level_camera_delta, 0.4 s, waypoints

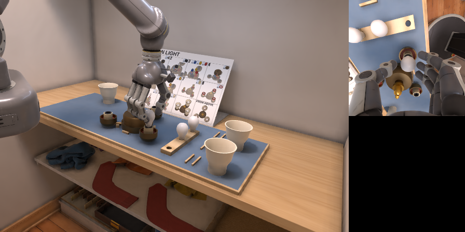R -64 320 813, 0 100 0, -74 0 -68, 51, tips 0 -38 176, 30 36 178, 0 36 178, -30 36 178. Base. Camera 440, 2 38 93, 100 -6 0

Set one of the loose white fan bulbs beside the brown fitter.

R506464500500474500501t500500500i500501500m500501500r500501500
